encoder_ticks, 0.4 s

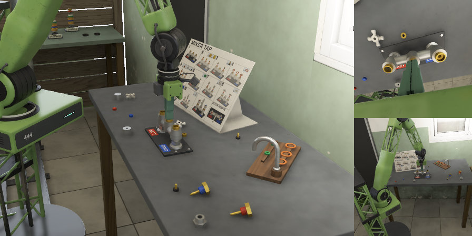R joints -11 28 131 0 21 -38, 624 105 70, 0 0 -100, 75 -67 0, 0. Torso joints 563. Base. Camera 1212 -977 616, -42 81 -40, 89 46 0
1928,2364,3537,2046,2291,1621,0,563,0,0,2048

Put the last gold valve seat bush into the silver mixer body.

1927,2361,3536,2044,2294,1623,14,563,0,0,2048
